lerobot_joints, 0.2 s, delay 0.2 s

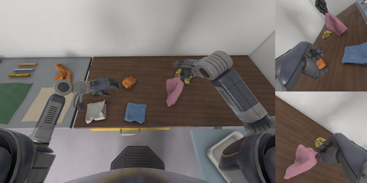R joints 60 57 -73 119 34 -92 46, 478 -235 1023, 5 -1 -100, 99 -14 5, 0, tips 15 41 125, 22 53 126, 6 52 126, -13 47 122, -28 49 109. L joints 82 35 -85 105 83 -65 -54, 434 137 942, 18 -34 -92, -43 82 -39, 36, tips 15 -22 124, 21 -72 125, 4 -72 125, -12 -73 122, -28 -74 109. Torso joints 622. Base. Head 0 57. Camera 103 0 1470, 54 0 -84, 0 -100 0
{"right_j1.pos": 60.2, "right_j2.pos": 57.1, "right_j3.pos": -73.0, "right_j4.pos": 118.6, "right_j5.pos": 34.0, "right_j6.pos": -92.2, "right_j7.pos": 46.2, "right_grip.pos": 0, "right_thumb_x.pos": 15.3, "right_thumb_y.pos": 41.2, "right_thumb_z.pos": 124.6, "right_index_x.pos": 21.9, "right_index_y.pos": 53.5, "right_index_z.pos": 126.1, "right_middle_x.pos": 5.6, "right_middle_y.pos": 52.1, "right_middle_z.pos": 126.0, "right_ring_x.pos": -12.6, "right_ring_y.pos": 47.3, "right_ring_z.pos": 122.1, "right_little_x.pos": -28.0, "right_little_y.pos": 49.2, "right_little_z.pos": 108.7, "left_j1.pos": 82.1, "left_j2.pos": 35.4, "left_j3.pos": -85.3, "left_j4.pos": 105.0, "left_j5.pos": 82.9, "left_j6.pos": -65.5, "left_j7.pos": -54.0, "left_grip.pos": 37, "left_thumb_x.pos": 14.5, "left_thumb_y.pos": -21.6, "left_thumb_z.pos": 124.2, "left_index_x.pos": 20.7, "left_index_y.pos": -72.3, "left_index_z.pos": 125.4, "left_middle_x.pos": 4.3, "left_middle_y.pos": -72.3, "left_middle_z.pos": 125.2, "left_ring_x.pos": -12.4, "left_ring_y.pos": -72.5, "left_ring_z.pos": 121.8, "left_little_x.pos": -27.9, "left_little_y.pos": -74.5, "left_little_z.pos": 109.2, "t1.pos": 622.2, "forward.pos": 0.0, "left.pos": 0.0, "turn_left.pos": 0.0, "pan.pos": -0.1, "tilt.pos": 57.4}

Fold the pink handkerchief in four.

{"right_j1.pos": 66.5, "right_j2.pos": 55.2, "right_j3.pos": -75.7, "right_j4.pos": 118.1, "right_j5.pos": 34.2, "right_j6.pos": -88.9, "right_j7.pos": 42.7, "right_grip.pos": 0, "right_thumb_x.pos": 20.7, "right_thumb_y.pos": 81.1, "right_thumb_z.pos": 101.6, "right_index_x.pos": 19.3, "right_index_y.pos": 30.0, "right_index_z.pos": 114.7, "right_middle_x.pos": 4.9, "right_middle_y.pos": 40.3, "right_middle_z.pos": 119.5, "right_ring_x.pos": -12.6, "right_ring_y.pos": 47.2, "right_ring_z.pos": 122.1, "right_little_x.pos": -27.9, "right_little_y.pos": 49.2, "right_little_z.pos": 108.7, "left_j1.pos": 82.1, "left_j2.pos": 35.4, "left_j3.pos": -85.3, "left_j4.pos": 105.0, "left_j5.pos": 82.9, "left_j6.pos": -65.5, "left_j7.pos": -54.0, "left_grip.pos": 37, "left_thumb_x.pos": 14.7, "left_thumb_y.pos": -21.6, "left_thumb_z.pos": 124.2, "left_index_x.pos": 20.6, "left_index_y.pos": -72.3, "left_index_z.pos": 125.4, "left_middle_x.pos": 4.3, "left_middle_y.pos": -72.3, "left_middle_z.pos": 125.2, "left_ring_x.pos": -12.4, "left_ring_y.pos": -72.6, "left_ring_z.pos": 121.8, "left_little_x.pos": -27.8, "left_little_y.pos": -74.7, "left_little_z.pos": 109.2, "t1.pos": 622.1, "forward.pos": 0.1, "left.pos": 0.1, "turn_left.pos": 0.0, "pan.pos": -0.1, "tilt.pos": 57.4}
